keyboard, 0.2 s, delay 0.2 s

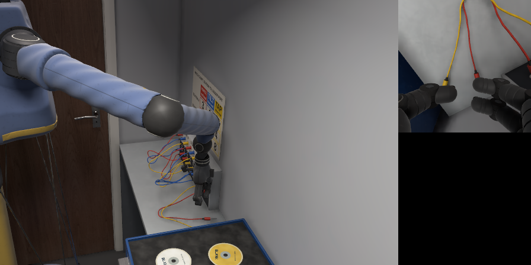R 67 1015 1385, 5 100 -2, 27 1 96, 20, tips 0 -22 159, 15 20 160, -15 20 160. Base. Camera 1144, 3 45 89, 100 -6 0

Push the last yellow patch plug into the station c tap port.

> d13 f16 s23 e4 x1
